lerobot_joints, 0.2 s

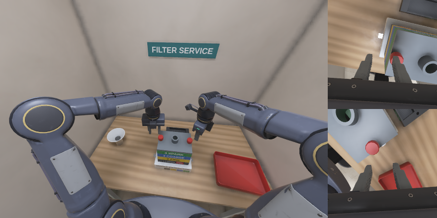R joints -31 20 -11 97 -16 71 147, 425 -126 1061, 0 0 -100, 86 -51 0, 40. L joints -1 25 29 97 -31 74 -132, 431 111 1045, 0 0 -100, 13 -99 0, 39. Torso joints 516. Base. Camera 57 11 1539, 75 10 -65, 13 -99 0
{"right_j1.pos": -30.5, "right_j2.pos": 19.8, "right_j3.pos": -10.9, "right_j4.pos": 97.1, "right_j5.pos": -16.2, "right_j6.pos": 71.3, "right_j7.pos": 147.0, "right_grip.pos": 37, "left_j1.pos": -0.5, "left_j2.pos": 24.7, "left_j3.pos": 29.4, "left_j4.pos": 97.3, "left_j5.pos": -31.0, "left_j6.pos": 73.9, "left_j7.pos": -131.8, "left_grip.pos": 35, "t1.pos": 515.9, "forward.pos": 0.0, "left.pos": 0.0, "turn_left.pos": 0.0}

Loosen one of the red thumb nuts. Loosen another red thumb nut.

{"right_j1.pos": -32.4, "right_j2.pos": 21.8, "right_j3.pos": -10.1, "right_j4.pos": 97.0, "right_j5.pos": -15.7, "right_j6.pos": 70.1, "right_j7.pos": 149.9, "right_grip.pos": 37, "left_j1.pos": -4.1, "left_j2.pos": 27.2, "left_j3.pos": 31.0, "left_j4.pos": 96.8, "left_j5.pos": -31.7, "left_j6.pos": 74.0, "left_j7.pos": -131.2, "left_grip.pos": 35, "t1.pos": 515.9, "forward.pos": 0.0, "left.pos": 0.0, "turn_left.pos": 0.0}
